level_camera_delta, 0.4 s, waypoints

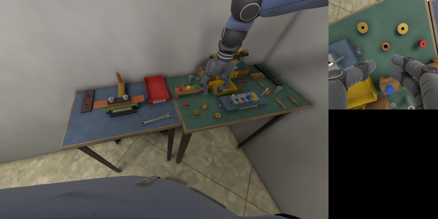R 234 445 449, 1 100 0, -98 1 21, 29, tips 0 -26 177, 15 25 178, -15 25 178. Base. Camera 555, 0 80 60, 100 0 0

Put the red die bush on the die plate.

R392545484500469501499t500500500i500500500m500500500 B500500500
